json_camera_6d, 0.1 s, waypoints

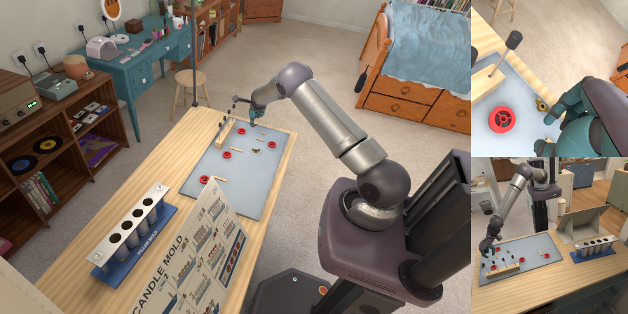R 80 -171 1337, -8 72 69, 9 -69 72, 10, tips 15 29 125, 15 65 126, 6 43 74, -10 40 66, -21 39 60. Base. Camera 891, 8 -71 -70
{"arm": {"position": [0.080, -0.171, 1.337], "rotation": [-0.992, -0.122, 0.015, 0.095, -0.686, 0.721], "gripper": 0.010, "thumb": [0.015, 0.029, 0.125], "index": [0.015, 0.065, 0.126], "middle": [0.006, 0.043, 0.074], "ring": [-0.010, 0.040, 0.066], "little": [-0.021, 0.039, 0.060]}, "base": [0.000, 0.000, 0.000]}

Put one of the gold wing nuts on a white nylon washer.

{"arm": {"position": [0.111, -0.211, 1.398], "rotation": [-0.954, -0.254, 0.158, 0.289, -0.654, 0.699], "gripper": 0.010, "thumb": [0.015, 0.029, 0.124], "index": [0.015, 0.065, 0.126], "middle": [0.006, 0.044, 0.074], "ring": [-0.010, 0.041, 0.066], "little": [-0.022, 0.039, 0.059]}, "base": [0.000, 0.001, 0.001]}
